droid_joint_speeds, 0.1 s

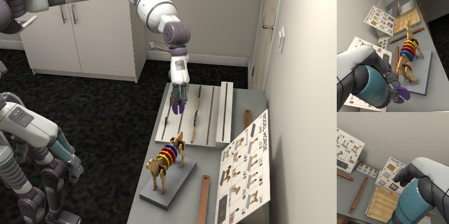R joints 79 78 -41 110 78 -86 28, 600 -478 533, 0 0 -100, 100 0 0, 119, tips 21 -14 152, 30 130 154, 6 130 155. L joints 93 52 -93 96 101 -46 -25, 712 170 246, 2 -3 -100, -47 88 -4, 0, tips 21 -48 153, 33 -68 155, 7 -68 154. Torso joints 561. Base. Camera 1032 -919 1152, -24 72 -65, 95 30 -2

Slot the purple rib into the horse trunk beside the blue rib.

[-0.02, -0.01, -0.02, -0.01, -0.01, 0.01, 0.00, 0.00, 0.000, 0.000, 0.000, 0.000, 0.000, 0.000, 0.000, 0.000, 0.000, -0.06, -0.40, 0.20, -0.38, 0.47, -0.46, -0.93, 1.00, 0.000, 0.000, 0.000, 0.000, 0.000, 0.000, 0.000, 0.000, 0.000, 0.006, 0.000, 0.000, 0.00]
